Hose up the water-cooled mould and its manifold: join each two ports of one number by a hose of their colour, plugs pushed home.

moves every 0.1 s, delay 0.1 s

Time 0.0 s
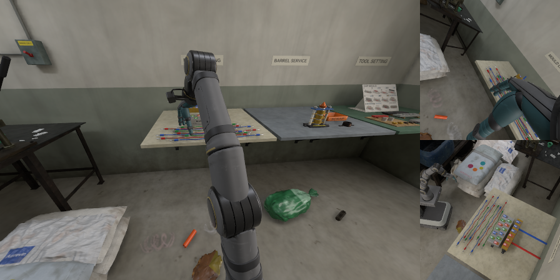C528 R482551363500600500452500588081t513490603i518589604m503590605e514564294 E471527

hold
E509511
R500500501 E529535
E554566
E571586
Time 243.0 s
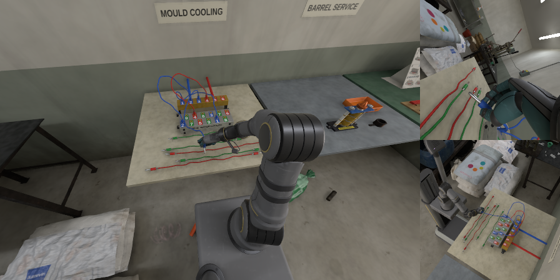C552 R497643351466588533406469486008t513529603i521550605m506550604e539554288 E491552

R505487514518514506500
R504488515518514504500
R504489515518514502500
R503490516518514501500
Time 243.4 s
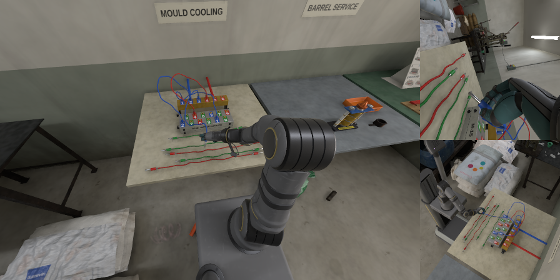C552 R498638357468576556407465495008t513529603i521550605m506550604e539552283 E491552

R502490515519514499500
R501491516519514497500
R501491516518514495500
R501492517518515494500
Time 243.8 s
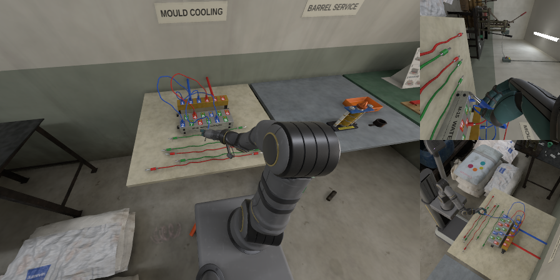C552 R500634363480562576406466502008t513529603i521550605m506550604e538551280 E491552

R501493517517515492500
R500493517516515490500
R500494517514515488500
R500494518513515487500
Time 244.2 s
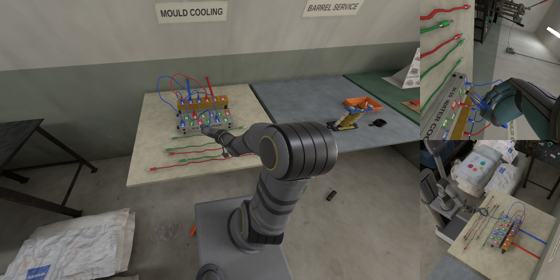C552 R501631369500546589404474513008t513529603i521550605m506550604e536551279 E491552

R499494518512515486500
R499495518511515485500
R499496519510515484500
R500498522509515484500
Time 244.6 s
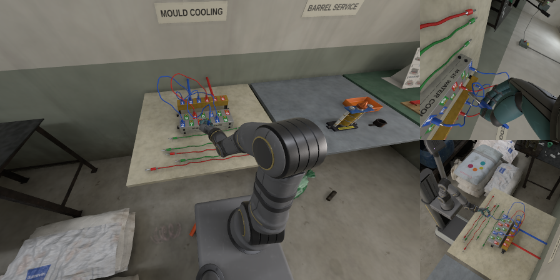C552 R501628375522532592405487527008t513529603i521550605m506550604e534551281 E491552

R502502529509515484500
R503508537509514485500t503519493i497489495
R506517546506511489500
R507525554504506493500
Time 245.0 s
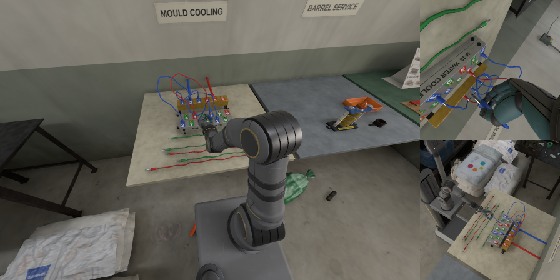C552 R503629385542516589410501543008t513529603i520550605m506550604e530554289 E491552

R506528560e497533550
R504527564e499536547
R502522565500500500500e500538542
R500519564
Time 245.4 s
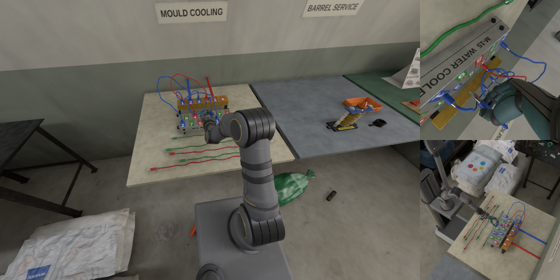C552 R505638405546512588411503546008t514529604i519550604m505549604e528566306 E491552

R498515555
R499512544
R499507528
R499504515
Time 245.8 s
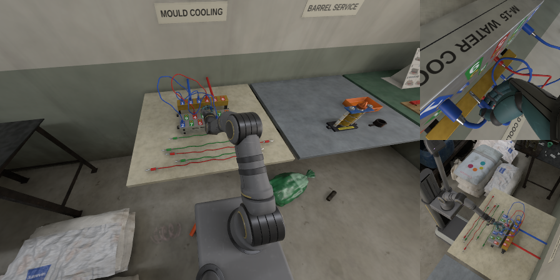C552 R504643423547512588412503546008t514529604i519550604m505549604e527578317 E491552

hold
hold
hold
hold
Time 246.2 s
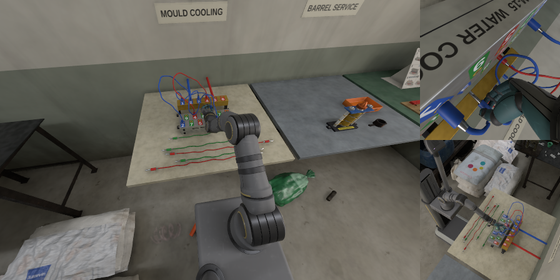C552 R504644425546512588411503546008t514529604i519550604m505549604e527581319 E491552

hold
R499503502501500498500
R498505502502500497500
R498506502
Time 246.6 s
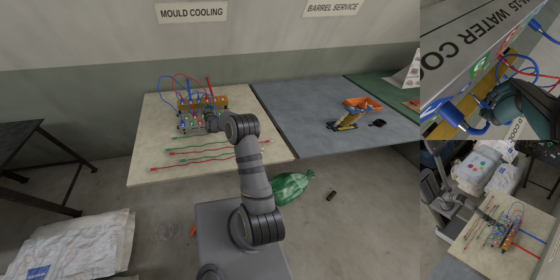C552 R504644425546511588411504546008t514529604i519550604m505549604e527581319 E491552

R499505501
R499506501500500499500t502520492m499492497
R499507501
R499507501
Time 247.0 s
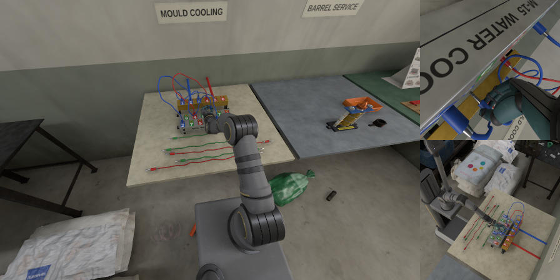C552 R504646425546509588411505546008t514529604i519550604m505550604e526583320 E491552

R499506501
hold
hold
R500501500
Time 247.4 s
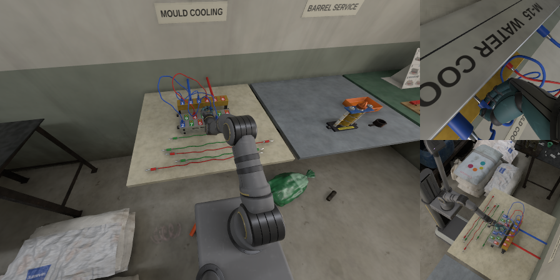C552 R504647425546509588411505546008t513529604i519550605m505549604e526584320 E491552

hold
hold
hold
hold
R499505501t503529485i498484493m500487493
